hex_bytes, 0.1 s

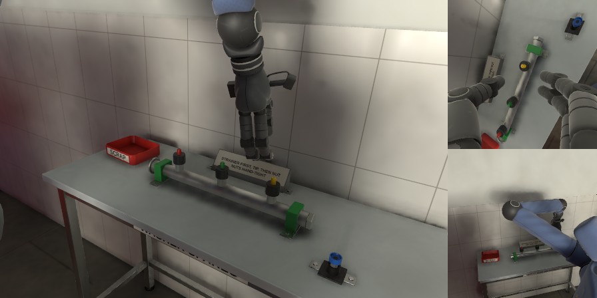R 101 263 666, 28 92 26, -25 33 -91, 62, tips 0 -44 176, 15 40 178, -15 40 178. Base. Camera 1293, 1 40 92, 100 -4 0

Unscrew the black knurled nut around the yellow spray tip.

8127F78717F57B78D795C800800800800800800800800800800800800
